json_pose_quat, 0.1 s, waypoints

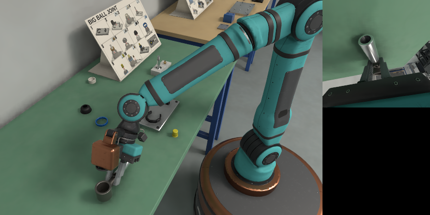R 372 586 850, -9 63 -77, -99 -13 0, 19. Camera 12 867 1506, 42 -63 -65, -83 -56 1
{"arm": {"position": [0.372, 0.586, 0.850], "rotation": [0.223, -0.709, 0.619, 0.254], "gripper": 0.019}}

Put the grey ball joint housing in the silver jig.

{"arm": {"position": [0.382, 0.537, 0.869], "rotation": [0.225, -0.704, 0.623, 0.256], "gripper": 0.000}}
